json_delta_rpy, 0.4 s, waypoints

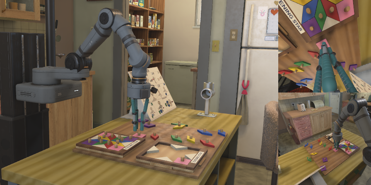R 557 17 878, 0 1 -100, -96 -29 0, 21. Base. Camera 1115 -1156 1256, -42 89 -17, 90 43 3

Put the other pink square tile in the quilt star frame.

{"arm": {"position": {"x": 5.0, "y": 1.3, "z": -3.0}, "rotation": {"roll": 0.0, "pitch": -0.4, "yaw": -0.4}}, "base": {"forward": 0.0, "left": 0.5, "turn_left": 0.0}}
